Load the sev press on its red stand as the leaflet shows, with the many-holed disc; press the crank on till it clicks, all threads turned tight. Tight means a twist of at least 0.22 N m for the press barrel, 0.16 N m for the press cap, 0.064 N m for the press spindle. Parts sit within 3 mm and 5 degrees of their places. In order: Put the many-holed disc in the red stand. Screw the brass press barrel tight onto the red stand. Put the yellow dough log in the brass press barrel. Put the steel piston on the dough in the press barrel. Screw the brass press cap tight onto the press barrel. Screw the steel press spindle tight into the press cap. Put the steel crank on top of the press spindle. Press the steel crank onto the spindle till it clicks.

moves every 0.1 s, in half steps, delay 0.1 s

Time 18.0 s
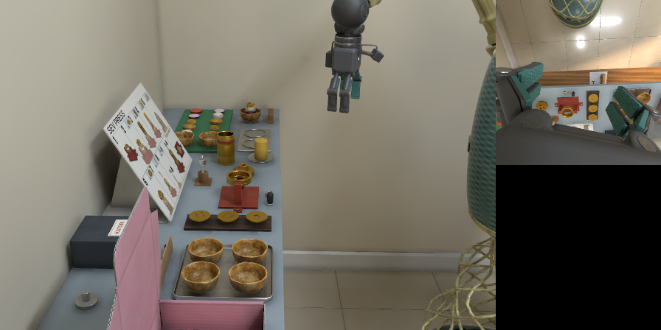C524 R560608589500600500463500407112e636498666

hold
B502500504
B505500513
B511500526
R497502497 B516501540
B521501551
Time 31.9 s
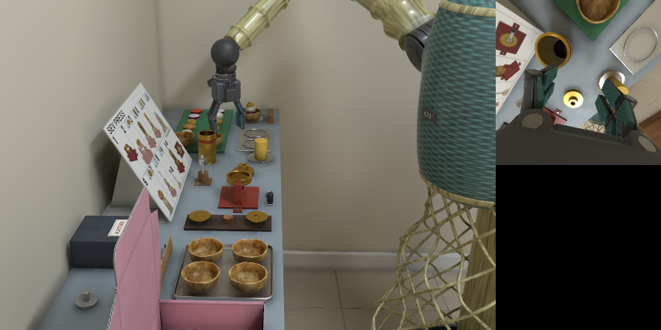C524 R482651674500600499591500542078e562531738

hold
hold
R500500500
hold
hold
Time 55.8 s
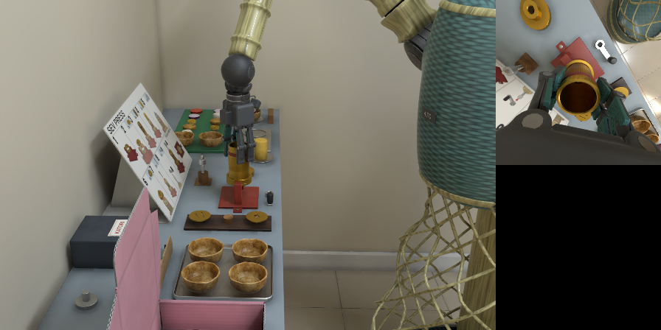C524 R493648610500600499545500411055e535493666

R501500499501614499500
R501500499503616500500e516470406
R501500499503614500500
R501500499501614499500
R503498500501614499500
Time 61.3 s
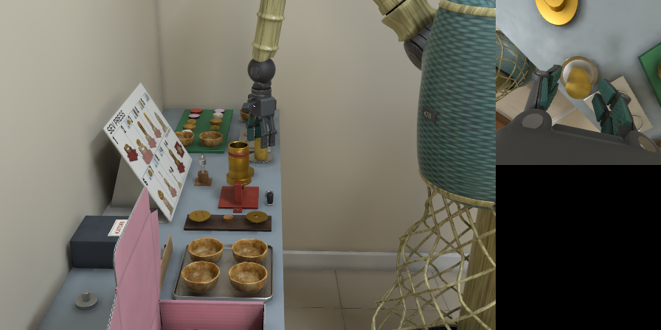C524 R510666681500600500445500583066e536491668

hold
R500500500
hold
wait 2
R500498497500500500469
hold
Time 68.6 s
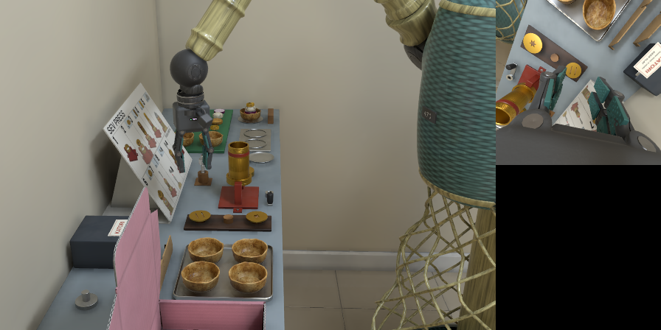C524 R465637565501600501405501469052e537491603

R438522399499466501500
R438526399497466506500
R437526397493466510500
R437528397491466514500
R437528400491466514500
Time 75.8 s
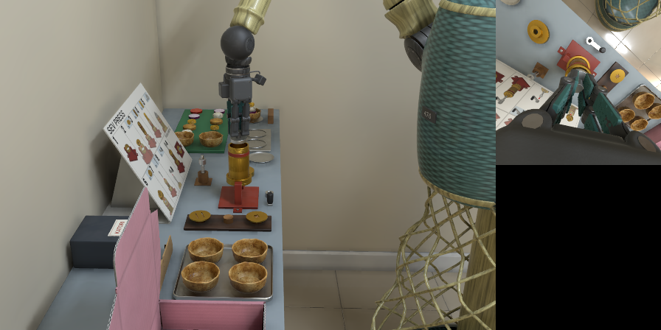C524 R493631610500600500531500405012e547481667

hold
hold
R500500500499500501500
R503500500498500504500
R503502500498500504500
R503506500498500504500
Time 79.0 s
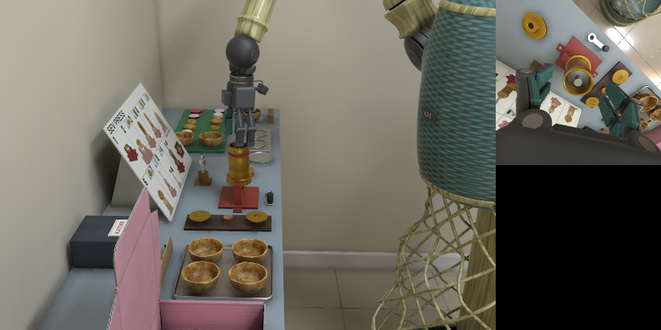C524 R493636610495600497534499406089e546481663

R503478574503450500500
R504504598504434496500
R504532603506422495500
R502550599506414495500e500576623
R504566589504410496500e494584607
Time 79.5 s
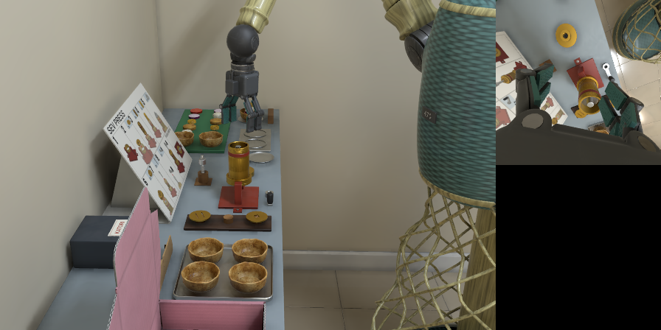C524 R495634630498600498576501435089e552490693

R504580578504408499500e487584586
R502592561503410500500e478580562
R500596541503416500500e469574537
R502590526503428500500e464566520
R501574513500442500500e467548506
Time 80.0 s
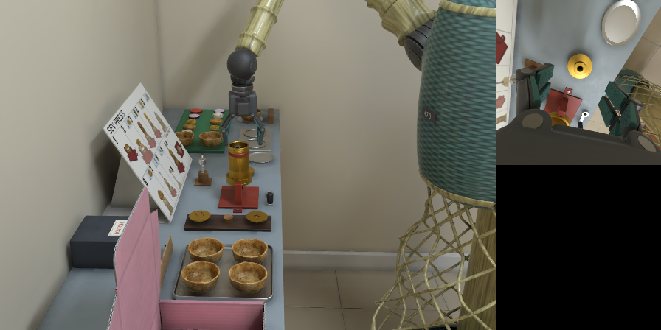C524 R495656649500600500599500513089e548513715

R503554506500458500500e473532498
R501534501501474501500e482520498
R501516499500486503500e492510500
hold
R500500500500500500500
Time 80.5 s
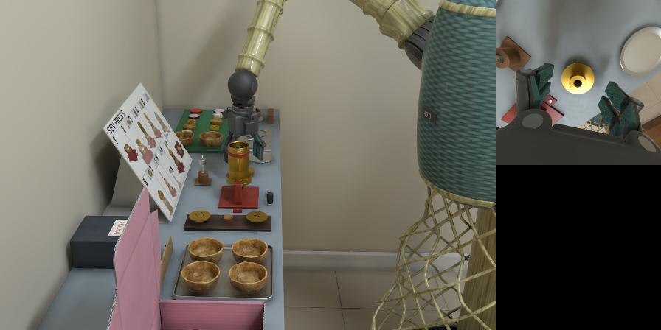C524 R496669651500600500589500547089e542521716

R499498499
hold
hold
hold
hold
R500512497
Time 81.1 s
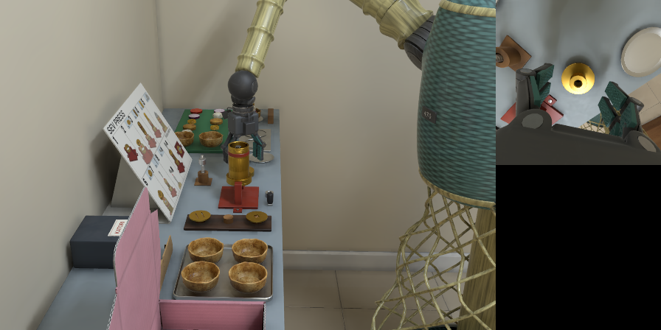C524 R495669651500600500588500547089e541521716

R500526497
R500536497
R501538499
R501528499e485518495
R500516500
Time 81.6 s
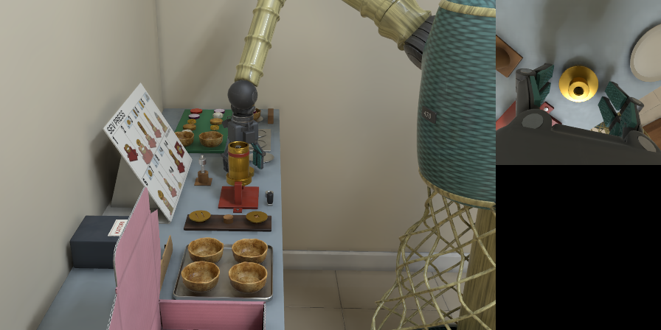C524 R495677650500600500588500547089e537524713

R500508500
R500502500
hold
hold
hold
R501500499500500500472
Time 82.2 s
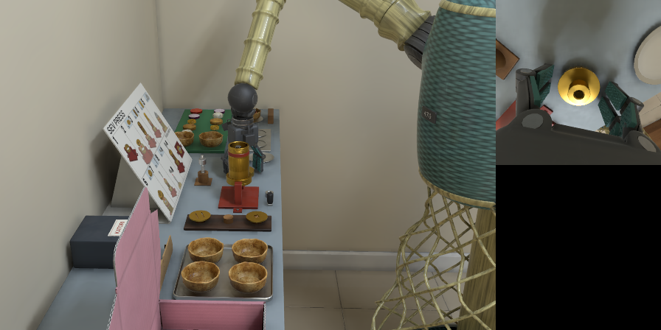C524 R495679650500600500589500547089e536526712

hold
hold
R500498500
hold
hold
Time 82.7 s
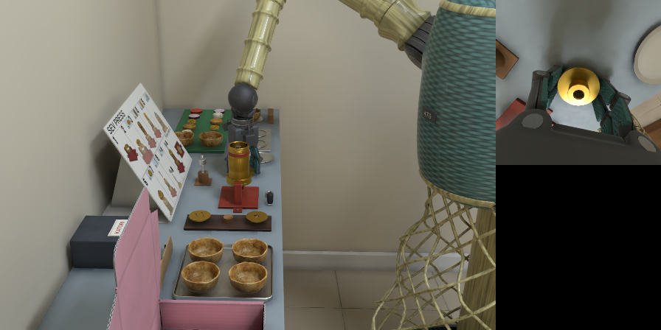C524 R495679651500600500589500547065e536526712

R501492499500500500494
R501480499
R500458497500496500500
R502434496500488500500e538470520
R502410490500474500500e550464527
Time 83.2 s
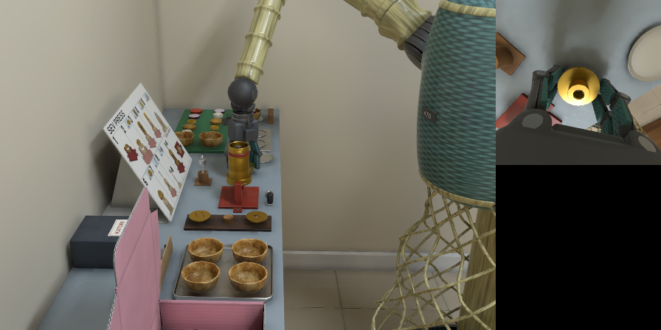C524 R495673650500600500587500549065e538524714

R501396483500460500500e554464529
R498390472500442500500e549470526
R498392460501422499500e539478521
R499398449501408499500e525488512
R498408436501398499500e507490499
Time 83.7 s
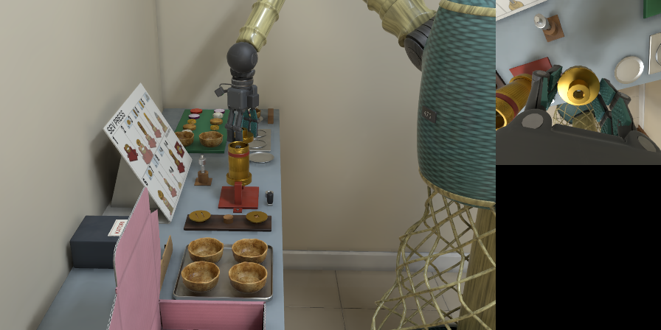C524 R495645644500600500551500586065e551515721

R497418421500392500500e491492484
R496432408499390499500e473492468
R496456402499394499500e458496455
R496480399499402499500e445500442
R497508412499414499500e444512446
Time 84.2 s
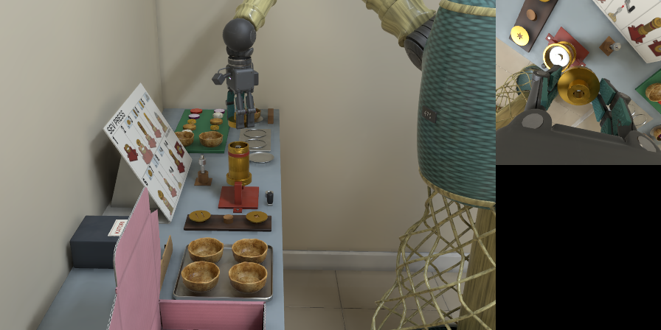C524 R494628621500600501456500590065e547512714

R498534439499430501500
R498542469499450501500
R500534489497468500500
R500520497497484500500
R501508499500494500500
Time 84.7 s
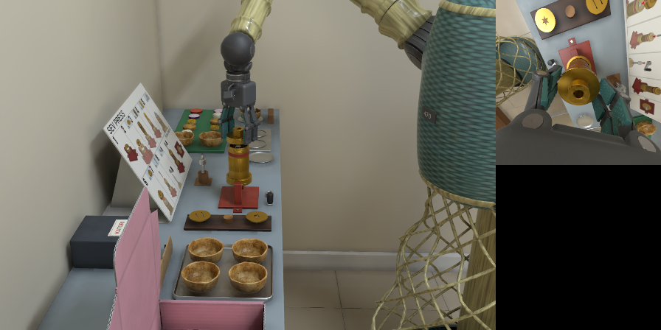C524 R493635610500600500418500557065e536516705

R501500499
hold
hold
hold
R500502500
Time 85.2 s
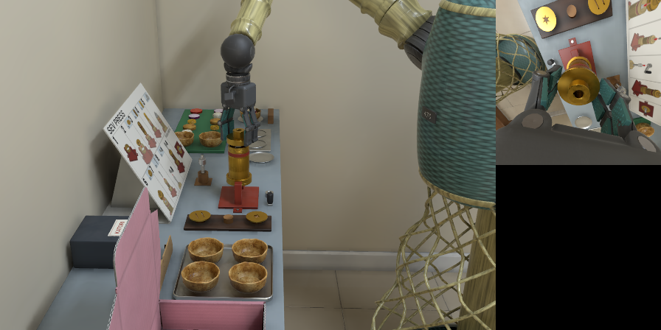C524 R493635610500600500417500556065e535516704

R500506500
R500510500
R501514499
R501516499499500501500
R501514499
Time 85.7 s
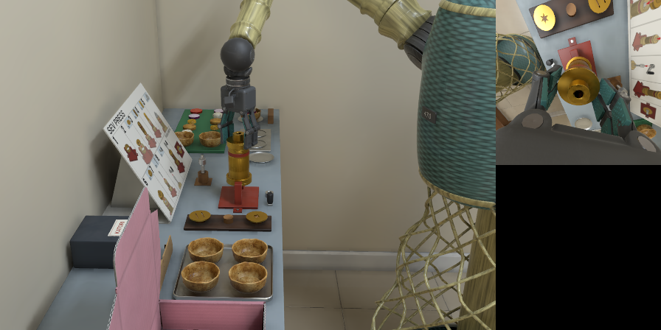C524 R493638610500600500417500556065e534517704

R503508500
R503506500
hold
hold
R503506500501544499500e496494490
R503506500501588499500
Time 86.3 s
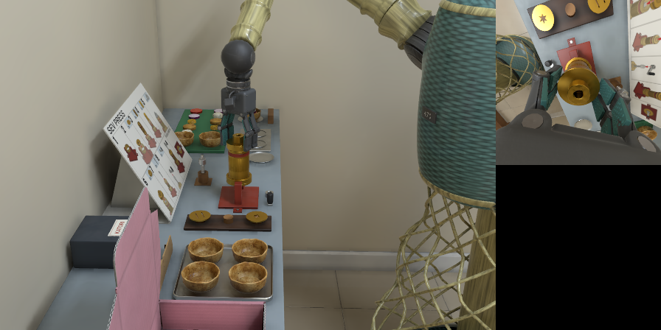C524 R493639610499600499417500556065e534518704

R503506500500606500500
R503504500500606500500e505468470
R503504500499608499500
R503504500499608499500
R501502499499608499500e506460456
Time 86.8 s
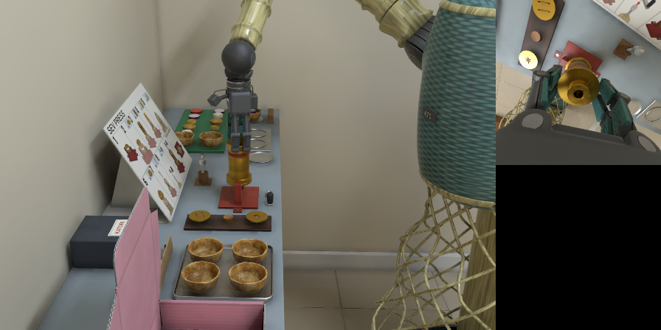C524 R493639610499600500494500600065e535509697

R501502499500610500500
R501502499500614500500e507456446
R501500499500616500500
R501500499499618499500
R501500499500618500500
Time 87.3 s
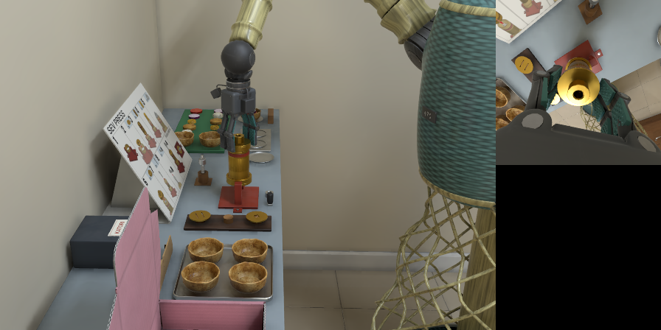C524 R493640610500600500583501556065e537497683

R501500499501618499500
R501500499501618499500e517454413
R501500499500616500500
R501500499500616500500
R501500499501616499500
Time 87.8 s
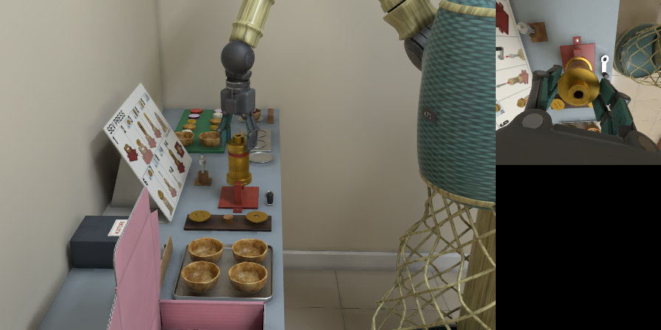C524 R493640610500600499592500461065e542484661

R501498499501616499500
R501498499500616500500
R501498499500618500500e517484418
R501498499500616500500
R500498500500616500500
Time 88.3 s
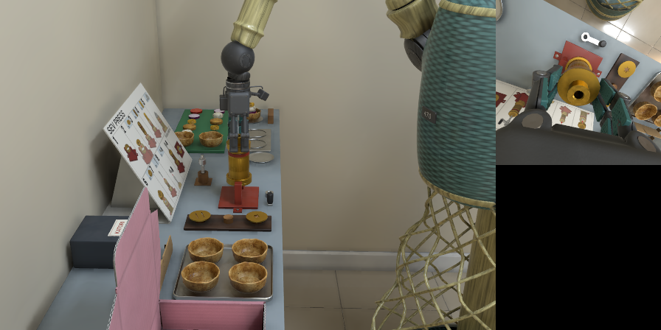C524 R493640610500600500497500400065e546478636

R500498500500616500500
R500498500500616500500
R500498500500614500500
R500496500500616500500
R500496500500616500500e520508421
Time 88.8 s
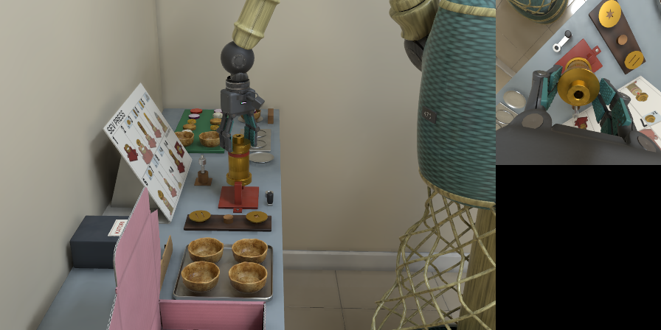C524 R493640610500600500410500457065e550477615

R500496500500616500500
R501496499500616500500
R501496499500616500500e520520407
R501496499501612499500e517520424
R501496499501602499500e511512457
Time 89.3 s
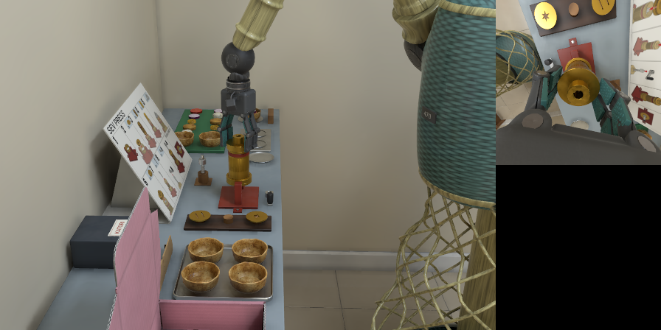C524 R493640610500600499420500561065e554480593

R501496499500592500500e506502492
R501496499500588500500e503498503
R501496499500590500500e503498500
R501496499500582500500e503500494
R501496499500550500500
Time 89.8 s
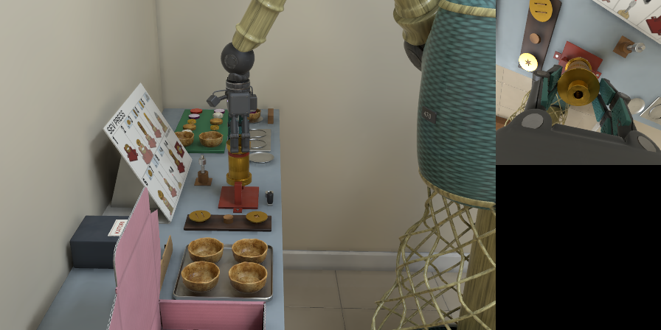C524 R493641610500600500497500600065e555482588

hold
hold
R501496499500498500511
hold
R501498499500500500500
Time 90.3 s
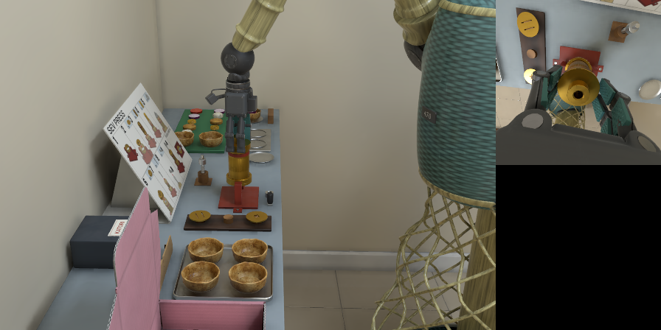C524 R493640610500600500519500598069e556482587

hold
hold
R500500500500470500500
R501500501500422500500
R500500503500392500500
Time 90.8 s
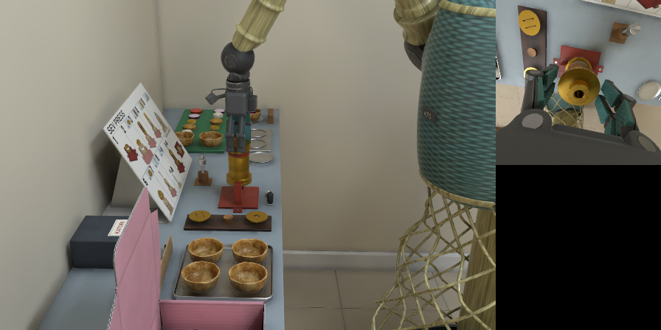C524 R493640609500600500511500599076e555482589

R499500501500382500500e480478593
R500498500500382500500
R501498499500382500500
R501500499500382500500
R501500499500382500500e482496583
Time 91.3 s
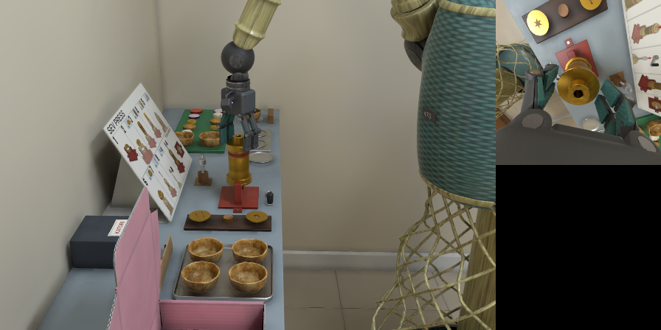C524 R493640610500600500418500557076e551477611

R500500500500384500500
R500500500500384500500
R500500500500382500500e485508583
R500500500500382500500
R501500501500382500500e481514589
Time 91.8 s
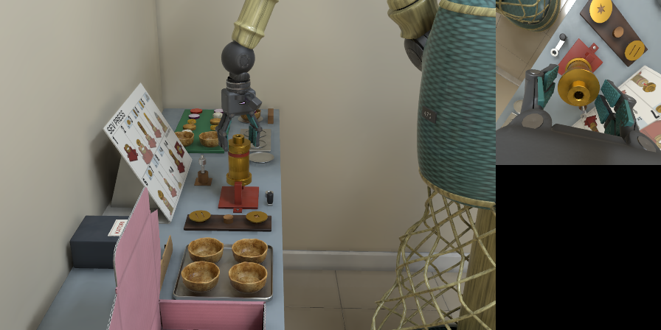C524 R493640610500600500412500452076e547477633

R500500500500384500500
R501500499501384501500e480526590
R501500499501384501500
R500500500500382500500
R500500500500384500500
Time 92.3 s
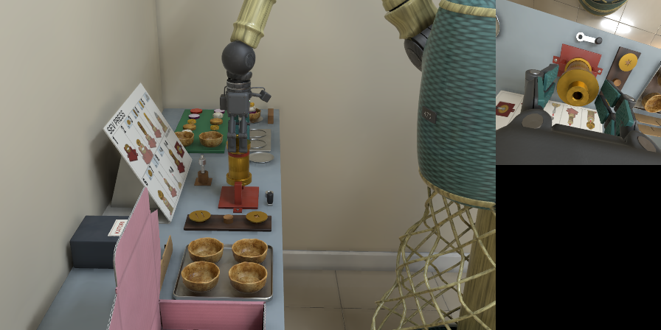C524 R493640610500600500504500400076e542483657

R500500500500382500500e478550594
R501500499501382499500
R500500500500384500500e483556582
R501502499500386500500
R501500499500388500500e488552566
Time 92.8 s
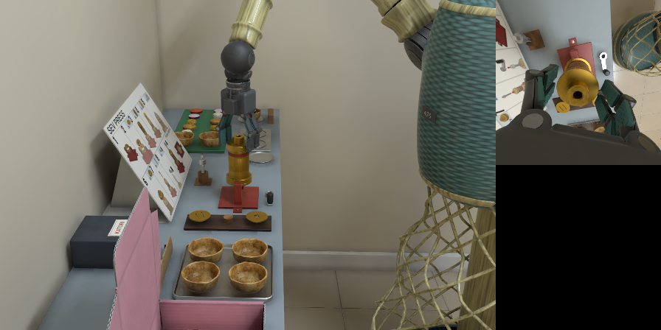C524 R493640610500600500591500458076e538496680

R501500499500388500500
R500500500500388500500e490550553
R501500499500390500500
R501500499500392500500e492542541
R501500499500392500500
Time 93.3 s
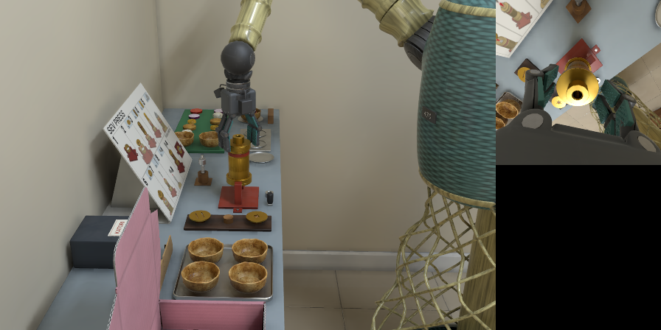C524 R493640610500600500582500558076e535509695

R500502500500394500500e493538531
R500500500500394500500
R501500499500392500500e495536527
R501500499500394500500
R501500499500396500500e497528520
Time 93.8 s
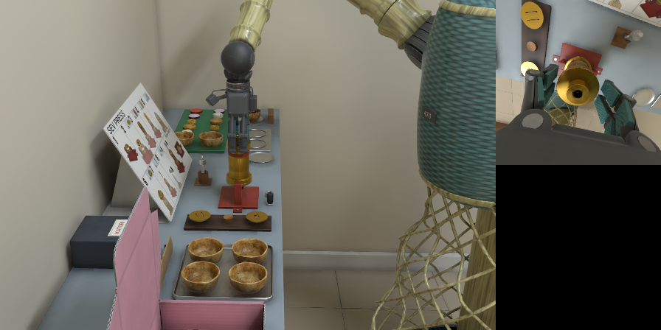C524 R493640610500600500495500600076e533518704

R500498497500398500500
R501500499500398500500e497528520
R500500500500410500500
R500500500500448500500
R500500500500482500500
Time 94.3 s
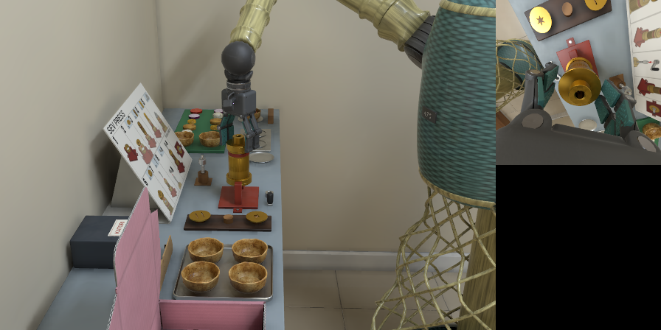C524 R493640610500600500417500556076e533525708

R501500499
hold
hold
R501500499500502500484
hold
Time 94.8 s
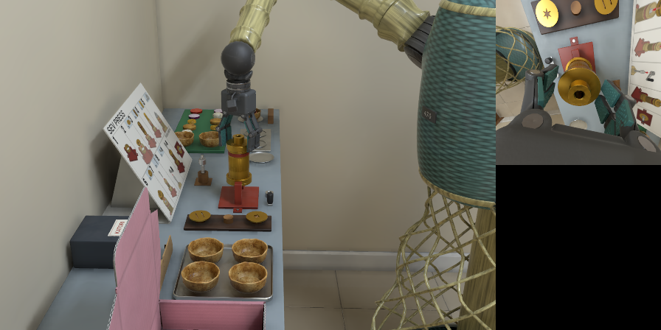C524 R493640610500600500413500549076e533526709

R501498499500500500500
hold
hold
R501500499500532500494
R501500499500574500500e502488490
R501500499500600500500
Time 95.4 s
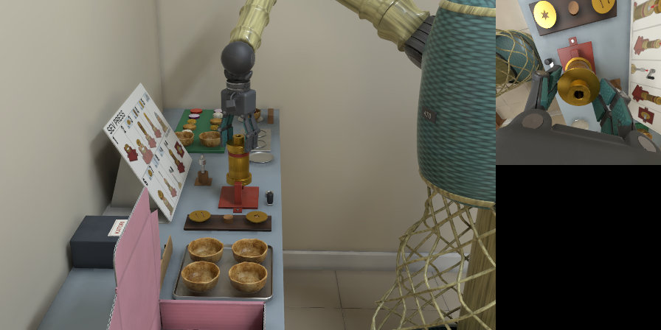C524 R493640610500600500418500557065e533525708

R501500499500606500500e502476482
R501500499500608500500
R501500499500608500500e503472480
R501500499500606500500
R501498499500606500500
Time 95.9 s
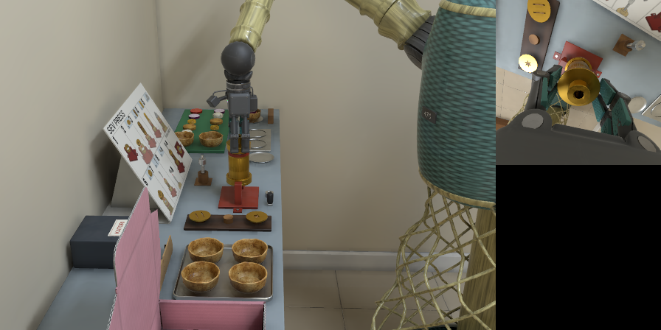C524 R493640610500600500501500600065e533518703

R500498500500606500500e507466475
R501498501500608500500
R501498501500606500500e508462468
R503498500500608500500
R503498500500610500500e510454455
